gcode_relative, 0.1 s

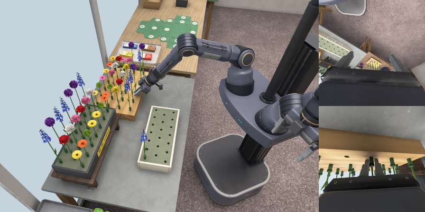R 602 -440 817, 64 -21 -74, 30 95 0, 16. L 301 370 1235, 19 0 -98, 0 100 0, 110. Base. Camera 865 609 1914, -25 -61 -75, -93 37 1

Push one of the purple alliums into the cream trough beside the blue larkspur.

T1 G91 G1 X0.0 Y0.0 Z0.0 A0.0 B0.0 C0.0 S12.6
